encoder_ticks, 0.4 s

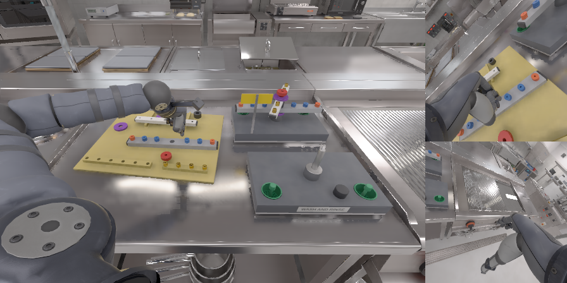R joints 126 69 -81 109 -88 98 -140, 458 -328 351, 0 0 -100, 100 0 0, 96, tips 15 -12 123, 21 106 124, 4 106 125, -13 107 122, -28 104 102. L joints 68 92 -72 111 58 -65 60, 472 518 66, 0 0 -100, -84 -54 0, 0, tips 21 -44 80, 18 -48 125, 6 -44 75, -10 -40 66, -23 -38 59. Torso joints 679. Base. Head 41 39. Camera 114 57 501, 58 51 -64, 66 -75 0
3481,2830,1125,3283,1049,3158,454,96,15,-12,123,21,106,124,4,106,125,-13,107,122,-28,104,102,2821,3099,1229,3313,2706,1312,2732,0,21,-44,80,18,-48,125,6,-44,75,-10,-40,66,-23,-38,59,679,0,0,2048,2519,2497

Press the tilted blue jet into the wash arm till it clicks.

3481,2831,1125,3284,1049,3158,455,96,15,-12,123,21,106,124,4,106,125,-13,107,122,-28,104,102,2812,3072,1227,3310,2684,1308,2757,0,22,-44,81,17,-48,125,6,-43,75,-10,-40,66,-23,-38,59,679,0,0,2048,2519,2497
